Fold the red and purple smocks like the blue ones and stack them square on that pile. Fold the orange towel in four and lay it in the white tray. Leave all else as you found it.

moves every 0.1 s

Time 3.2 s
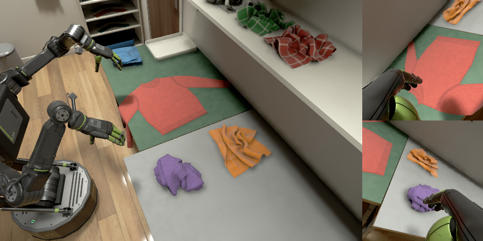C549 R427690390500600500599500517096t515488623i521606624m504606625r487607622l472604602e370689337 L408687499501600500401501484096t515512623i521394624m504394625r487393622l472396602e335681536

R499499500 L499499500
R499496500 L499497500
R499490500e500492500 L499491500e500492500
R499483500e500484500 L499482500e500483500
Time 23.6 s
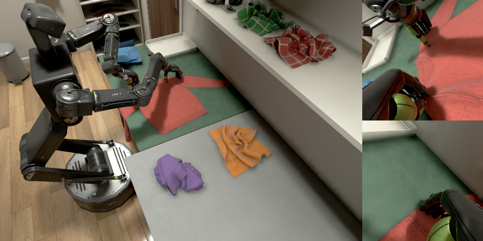C549 R486745552501600501580498560065t514506624i521585626m504586626r488586622l473586610e453697460 L430735519500600500432500427000t517443617i523436625m504434624r488437621l472415610e401666572

Rt501504500i500496500r500496500l499496500
Ri500496500m500495500r500495500l499496500
Rt501505500i500495500m500495500r500495500l500495500
Ri500495500m500495500r500495500l500496500
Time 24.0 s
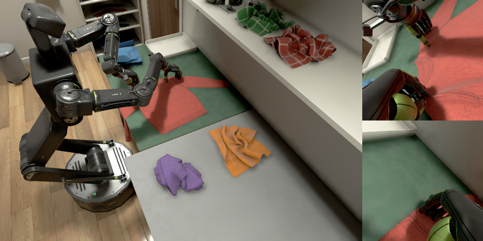C549 R486745552502600501580498560061t514506624i521580626m504584626r488580622l472581609e453697460 L430735519500600500432500427000t517443617i523436625m504434624r488437621l472415610e401666572

Rt501506500i500495500m500495500r500495499l500496500
Ri500495500m500495500r500494499l500496500
Rt501506500i500494500m500495500r500495500l500496500
Rt501506500i500494500m500494500r500496500l500496500
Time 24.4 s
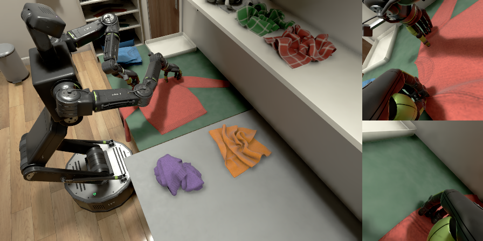C549 R486745552502600501580498560056t514508624i521575626m504582626r488573622l472576609e453697460 L430735519500600500432500427000t517443617i523436625m504434624r488437621l472415610e401666572

Rt501501500i500494499r500496500l500496500
Ri500493499m500494499r500495500l500495500
Ri500494500m500494500r500495500l500495500
Ri500496500r500495500l500495500
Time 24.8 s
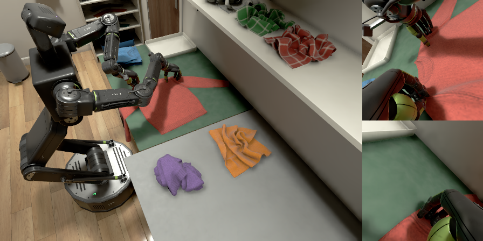C549 R486745552502600501580498560050t514508624i521569626m504576625r488568621l472570609e453697460 L430735519500600500432500427000t517443617i523436625m504434624r488437621l472415610e401666572

Ri500495500m500495500r500495500l500495500
Ri500494500m500494500r500495500l500494500
Rr500495500l500494500
Ri500493499m500494499r500495500l501494500
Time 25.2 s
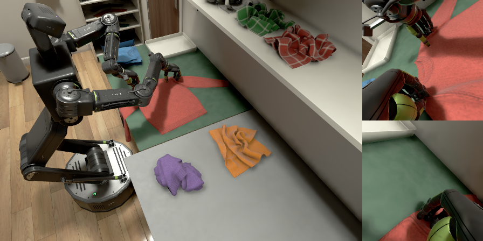C549 R486745552502600501580498560047t514507624i521566626m504572626r488561622l472563609e453697460 L430735519500600500432500427000t517443617i523436625m504434624r488437621l472415610e401666572

R498504498i500492499m500494499r500495500l501494500
Ri500497499m500494499r500495500l500494500
Rm500495500r500495500l500494500
Rm500496500r500495500l500494500
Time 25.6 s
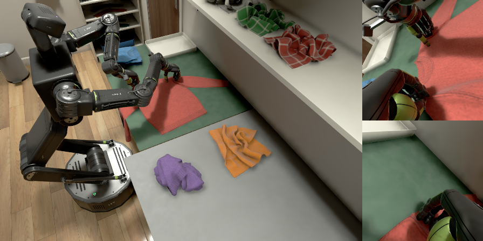C549 R486745552502600501580498560042t515508624i521564626m504565625r488555622l472555610e453697460 L430735519500600500432500427000t517443617i523436625m504434624r488437621l472415610e401666572

Rm500496500r500495500l500494500
Ri500499500m500495500r500495500l500495500
Rr500495500
Rm500495500r500496500
